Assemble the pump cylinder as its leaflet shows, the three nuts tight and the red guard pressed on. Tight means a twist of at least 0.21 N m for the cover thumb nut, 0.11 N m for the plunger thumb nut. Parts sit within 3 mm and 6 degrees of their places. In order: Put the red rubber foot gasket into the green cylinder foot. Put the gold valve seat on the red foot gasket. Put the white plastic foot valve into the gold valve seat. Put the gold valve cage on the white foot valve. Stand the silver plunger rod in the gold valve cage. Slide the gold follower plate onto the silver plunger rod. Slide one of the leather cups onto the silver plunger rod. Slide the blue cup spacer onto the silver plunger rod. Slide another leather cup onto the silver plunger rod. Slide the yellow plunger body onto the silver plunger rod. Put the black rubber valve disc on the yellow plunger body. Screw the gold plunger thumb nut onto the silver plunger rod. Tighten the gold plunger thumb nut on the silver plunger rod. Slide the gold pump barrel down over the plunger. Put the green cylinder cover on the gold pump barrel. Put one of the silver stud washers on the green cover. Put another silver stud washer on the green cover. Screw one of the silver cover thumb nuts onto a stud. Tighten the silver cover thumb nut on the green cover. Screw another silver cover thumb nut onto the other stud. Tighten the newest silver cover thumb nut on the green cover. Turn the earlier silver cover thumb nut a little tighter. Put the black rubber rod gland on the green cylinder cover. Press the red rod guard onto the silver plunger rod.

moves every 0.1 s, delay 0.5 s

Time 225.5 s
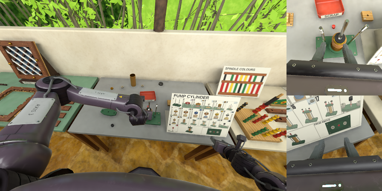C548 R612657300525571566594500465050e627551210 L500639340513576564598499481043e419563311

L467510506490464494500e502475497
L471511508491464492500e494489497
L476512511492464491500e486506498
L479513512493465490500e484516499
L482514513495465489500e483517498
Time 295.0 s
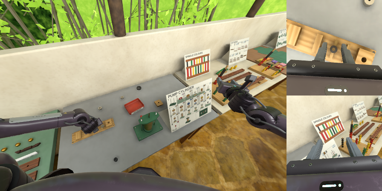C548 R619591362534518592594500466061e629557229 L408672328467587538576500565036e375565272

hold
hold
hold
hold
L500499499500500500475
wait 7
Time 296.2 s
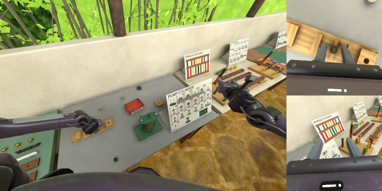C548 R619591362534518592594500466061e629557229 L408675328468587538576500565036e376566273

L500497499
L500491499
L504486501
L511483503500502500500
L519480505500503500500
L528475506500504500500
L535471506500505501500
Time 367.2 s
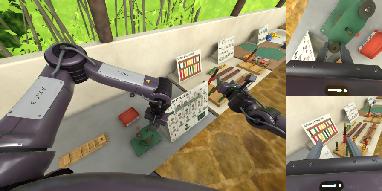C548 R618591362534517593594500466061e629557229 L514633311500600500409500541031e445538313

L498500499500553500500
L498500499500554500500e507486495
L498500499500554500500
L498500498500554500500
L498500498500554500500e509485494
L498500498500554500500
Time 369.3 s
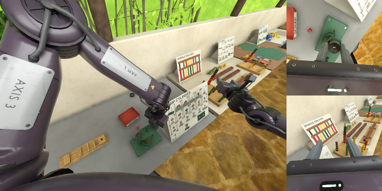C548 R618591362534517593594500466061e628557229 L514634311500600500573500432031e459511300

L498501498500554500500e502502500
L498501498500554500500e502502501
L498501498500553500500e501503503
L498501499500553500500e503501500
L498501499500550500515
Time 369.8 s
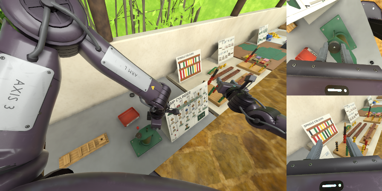C548 R618591362534517593594500466061e628557229 L514634311500600500478500402031e459511299

L498501498500531500509
hold
L498501498500501500500
hold
hold
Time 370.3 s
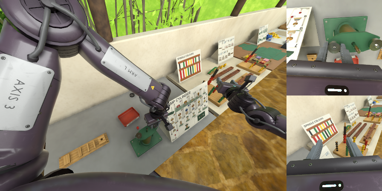C548 R618591362534517593594500466061e628557229 L514634311500600500405500469031e459511299

hold
hold
hold
hold
hold
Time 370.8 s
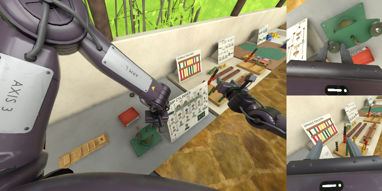C548 R618591362534517593594500466061e628557229 L514634311500600500400500496031e461509297

hold
L499498499
hold
L499499499
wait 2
L499500499500476500500
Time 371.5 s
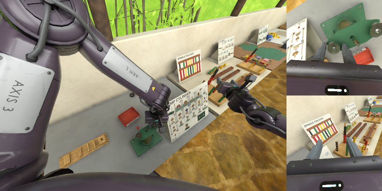C548 R618591362534517593594500466061e629557229 L514635311500600500400500496040e461510297

L499500499500451500500
L499499500500443500500
L499499500500443500500
L499499499501443500500
L499499498501443500500
L499500499500443499500e493515509
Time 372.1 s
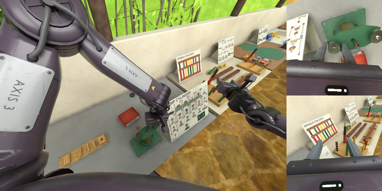C548 R618591362534517593594500466061e628557229 L514634311500600500405500470040e460511299

L499500499500443499500
L499499499500443500500
L499499499500443500500
L499500499500443500500
L499500499500443500500
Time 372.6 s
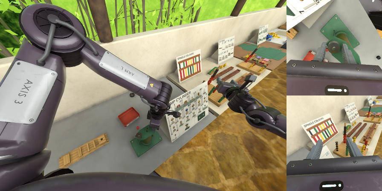C548 R618591362534517593594500466061e629557229 L514634311500600500484500401040e453519306

L499500499500443500500e497515505
L499499499500443500500
L499499499500443500500
L498500499500443500500e498514504
L498500498500442500500e501503501
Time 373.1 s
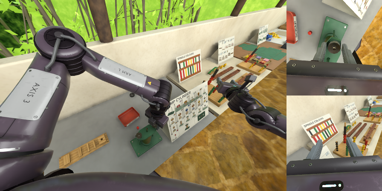C548 R618591362534517593594500466061e629557229 L514634311500600500581500441040e448528310

L499499499500443500500
L499499499500443500500e502501500
L499500499500443500500e501499500
L499499499500443500500e503497499
L499499499500442500500e502501500
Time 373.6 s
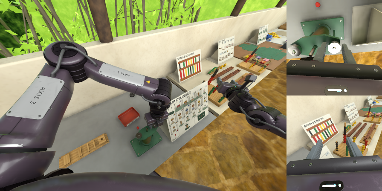C548 R618591362534517593594500466061e629557229 L514634311500600500589500546040e445537313

L499499499500443500500e502501500
L499500499500443499500e499503501
L499500499500443499500
L498500498500447500480e498513503
L498499499500467500500
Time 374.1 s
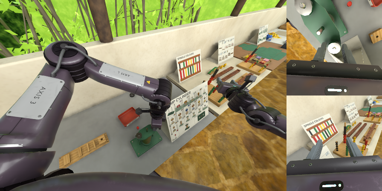C548 R618591362534517593594500466061e629557229 L514634311500600500498500600040e445537313

L499499499500489500500
hold
hold
hold
L499500499500504500500
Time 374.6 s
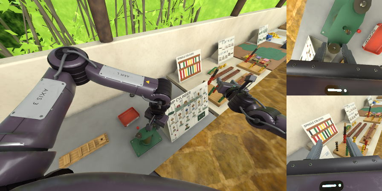C548 R618591362534517593594500466061e629557229 L514634311500600500414500550040e444540314

L499500499500525500500
L499500499500547500500e505487497
L499500499500555500500
L499500499500557500500
L499500499500557500500e507484495
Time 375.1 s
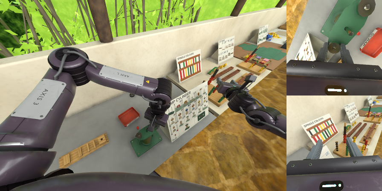C548 R618591362534517593594500466061e629557229 L514634311500600500412500547031e444541314

L499500499500557500500
L499500498500558500500
L499500498501557500500e509485494
L499500498501557500500
L499500498500557500500e510484492
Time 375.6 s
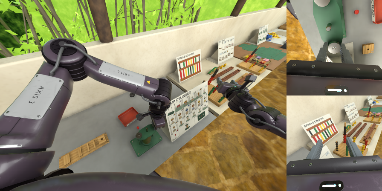C548 R618591362534517593594500466061e629557229 L514634311500600500484500599031e446535313

L499500498500557500500
L499500498501558500500
L499500498500558500500e512485491
L499500498500557500500
L499500498500557500500
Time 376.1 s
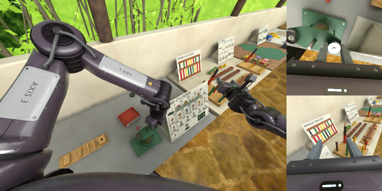C548 R618591362534517593594500466061e629557229 L514634311500600500581500558031e450526309

L499500498500557500500e513486488
L499500498500557500500
L499500498500558500500e508494494
L499500498500558500500e501501500
L499500498500557500500e501502501
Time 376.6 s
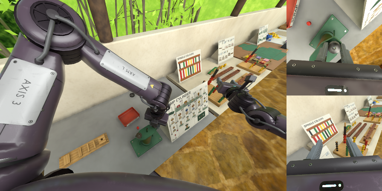C548 R618591362534517593594500466061e629557229 L514635311500600500589500454031e455517304

L499500498500557500500e502500500
L499500498500557500500e501502501
L499500498500557500500e501502501
L499500498500557500500e502500500
L499500498500557500500e502501501
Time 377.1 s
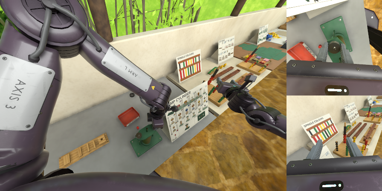C548 R618591362534517593594500466061e629557229 L514634311500600500498500400031e459512299

L499500498500553500514
L499500498500533500509
L499500498500511500500
hold
hold
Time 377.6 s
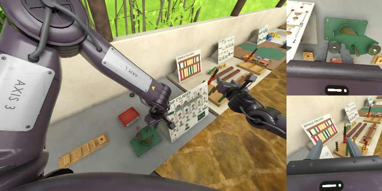C548 R618591362534517593594500466061e629557229 L514634311500600500410500457031e460511299

hold
L499499500
hold
hold
hold
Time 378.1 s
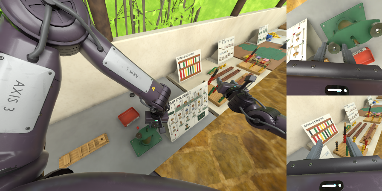C548 R618591362534517593594500466061e629557229 L514635311500600500400500497040e461510298

L499499499500476500500
L499499499500451500500
L499500499500443499500
L498500500500443499500
L498499499500443500500
L499499499500443500500
L500500499500443500500
L499500499500443500500
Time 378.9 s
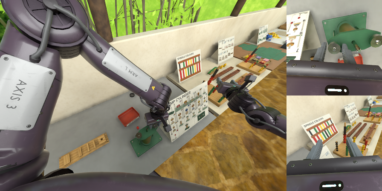C548 R618591362534517593594500466061e628557229 L514635311500600500408500460040e458513301

L499499499500443500500e495515507
L499499499500443500500
L499499499500443500500
L499500499500443500500
L499500499500443500500e497515505
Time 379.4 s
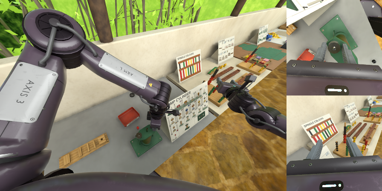C548 R618591362534517593594500466061e629557229 L514635311500600500495500400040e451522307

L499500499500443500500
L499499499500443500500
L498499499500443500500e499511503
L498500499500443500500e503501500
L499500498500443500500e503501500
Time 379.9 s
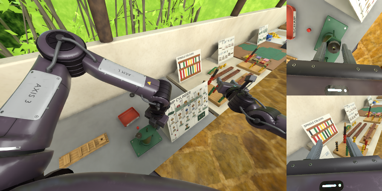C548 R618591362534517593594500466061e629557229 L514635311500600500587500451040e447531312

L499499498500443500500e502501500
L499499499500442500500e501504501
L499499499500442500500e502501500
L499500499500443500500e502501500
L499499499500443499500e500500500
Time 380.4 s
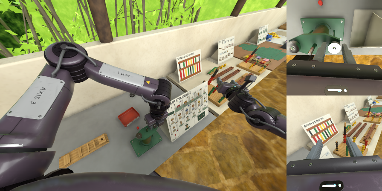C548 R618591362534517593594500466061e629557229 L514635311500600500583500556040e445537313

L499499499500443499500e499503501
L499499499500443500500
L499500499499447500480e498514503
L499500499500467500500
L498500499500489500500
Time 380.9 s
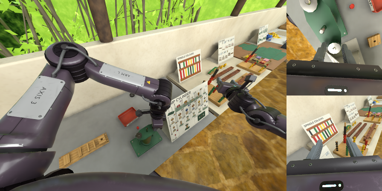C548 R618591362534517593594500466061e629557229 L514634311500600500487500599040e446537313

hold
L499499499
hold
hold
hold
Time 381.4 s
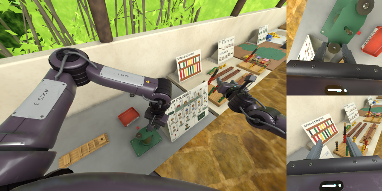C548 R618591362534517593594500466061e629557229 L514635311500600500412500548040e445541314

L499499499500504500500
L499499499500525500500
L499499499500547500500e506487497
L499499499500555500500
L499499499500557500500
